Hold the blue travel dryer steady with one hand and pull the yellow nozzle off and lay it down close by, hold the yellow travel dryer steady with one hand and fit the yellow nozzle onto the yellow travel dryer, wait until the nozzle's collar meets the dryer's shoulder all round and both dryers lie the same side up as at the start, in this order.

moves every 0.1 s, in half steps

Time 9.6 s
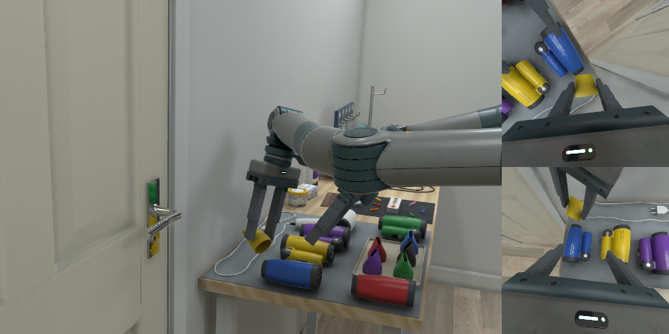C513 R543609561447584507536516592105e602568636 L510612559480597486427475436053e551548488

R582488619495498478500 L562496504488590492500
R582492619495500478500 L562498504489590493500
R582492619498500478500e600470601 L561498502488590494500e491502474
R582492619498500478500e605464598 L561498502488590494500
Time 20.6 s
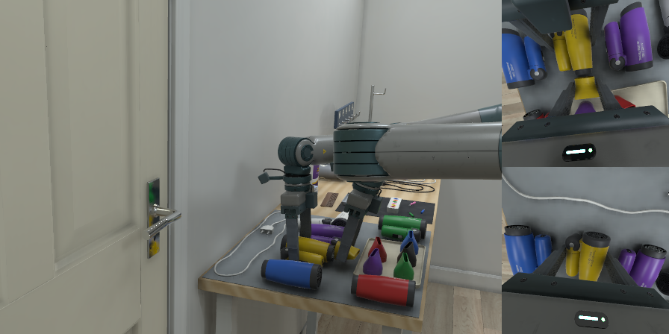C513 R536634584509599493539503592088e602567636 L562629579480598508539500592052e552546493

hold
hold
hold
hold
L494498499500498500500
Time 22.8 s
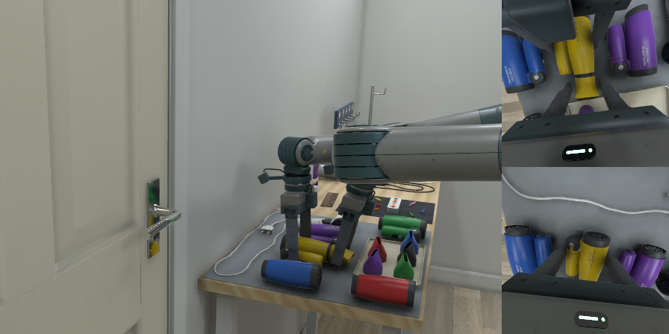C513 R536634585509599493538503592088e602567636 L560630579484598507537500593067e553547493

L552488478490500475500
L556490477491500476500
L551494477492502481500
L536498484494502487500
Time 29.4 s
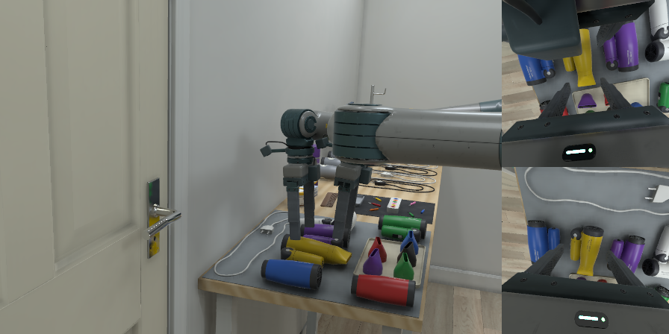C513 R537615585508599493538504592106e601558638 L560611578493600503538500592075e552538493

R534404498e502442522 L527404470
R533422496e506440523 L526422471
R529442497e505448519 L521444475
R519464498 L513466484
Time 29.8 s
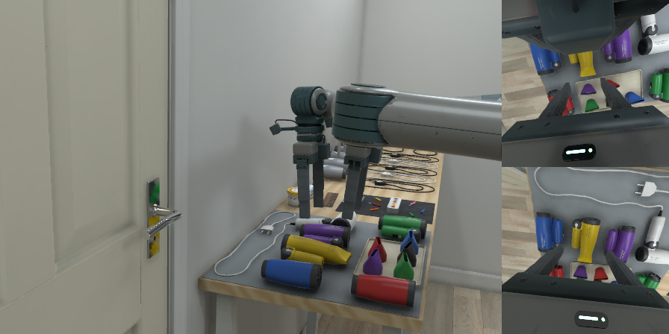C513 R542602585508599493538504592106e602549642 L564599574493600503538500592075e551529490

hold
hold
hold
hold
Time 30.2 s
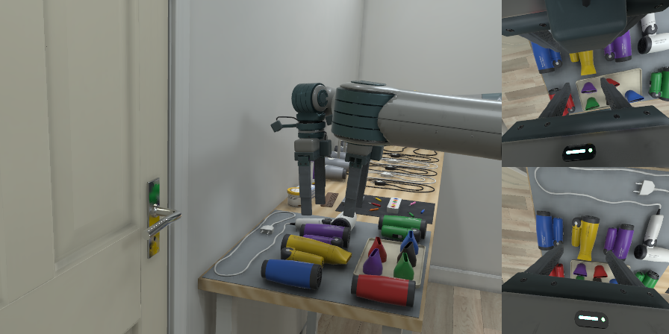C513 R542601585509599493538504592106e602547643 L564598574493600503538500592075e551528489

hold
hold
hold
hold
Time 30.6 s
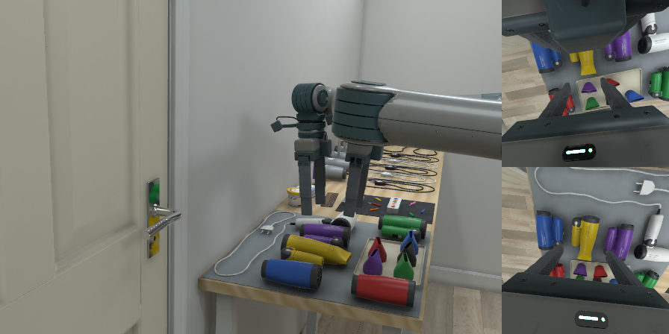C513 R542601585509599493538504592106e602547643 L564598574493600503538500592075e551528489

hold
hold
hold
hold
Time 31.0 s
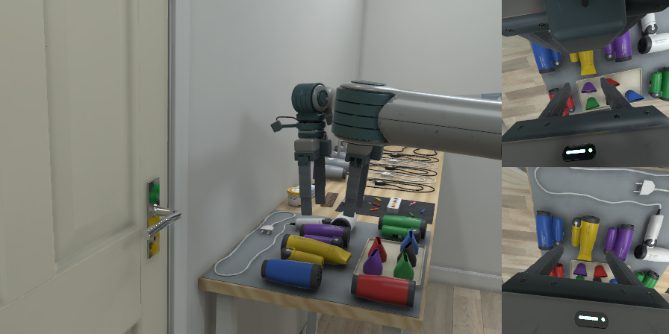C513 R542601585509599493538504592106e602547643 L564598574493600503538500592075e551528489

done
